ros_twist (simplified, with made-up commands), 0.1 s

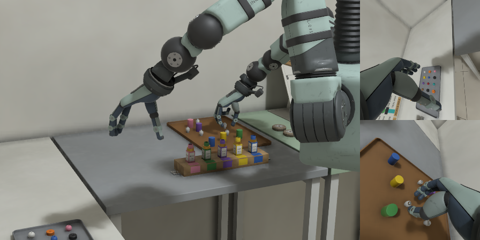R 486 -496 848, -1 0 -100, 92 40 -1, 24, tips 13 21 104, 20 58 105, 5 58 105, -8 34 56. L 433 288 1053, 0 0 -100, -100 0 0, 81, tips 13 10 103, 18 -89 104, 3 -89 105, -11 -90 102. Base. Camera -109 1373 1444, 36 -89 -29, -92 -38 0

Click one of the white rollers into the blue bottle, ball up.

right_twist: {linear: {x: -0.003, y: 0.000, z: -0.079}, angular: {x: 0.01, y: 0.02, z: 0.04}}
right_gripper: {position: 0.024}
right_thumb: {thumb_x: 0.000, thumb_y: 0.000, thumb_z: 0.000}
right_index: {index_x: 0.000, index_y: 0.000, index_z: 0.000}
right_middle: {middle_x: 0.000, middle_y: 0.000, middle_z: 0.000}
right_ring: {ring_x: 0.000, ring_y: 0.000, ring_z: 0.000}
left_twist: {linear: {x: 0.000, y: 0.000, z: 0.000}, angular: {x: 0.00, y: 0.00, z: 0.00}}
left_gripper: {position: 0.081}
left_thumb: {thumb_x: 0.000, thumb_y: 0.000, thumb_z: 0.000}
left_index: {index_x: 0.000, index_y: 0.000, index_z: 0.000}
left_middle: {middle_x: 0.000, middle_y: 0.000, middle_z: 0.000}
left_ring: {ring_x: 0.000, ring_y: 0.000, ring_z: 0.000}
cmd_vel: {linear: {x: 0.000, y: 0.000}, angular: {z: 0.00}}
